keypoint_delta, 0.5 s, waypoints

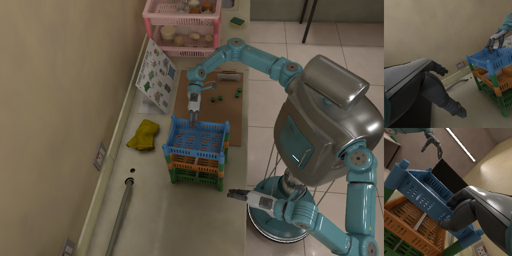R -54 1097 804, -7 91 -40, -16 -41 -90, 28, tips 15 25 124, 21 68 125, 4 68 125. L 127 1023 416, -34 84 41, 89 43 -14, 96, tips 16 13 123, 21 -104 125, 4 -107 125. Base. Camera 1418, -5 81 58, 100 6 0

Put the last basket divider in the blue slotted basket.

R503443519495500501488505510t500500500i500500500 Lt500500500i501499499m500500500 B500500500
